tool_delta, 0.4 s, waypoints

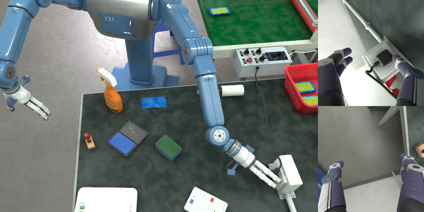R -512 884 597, 0 100 0, 98 0 -21, 126, tips 0 -75 146, 12 74 147, -12 74 147. L 385 930 349, 78 35 -52, 5 79 61, 95, tips 0 60 145, 12 -53 147, -12 -52 147. Camera 1776, 0 82 58, 100 0 0

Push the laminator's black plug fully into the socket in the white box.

R500502499500500500500 L508489457502500503498t500496500i500499500m500500500
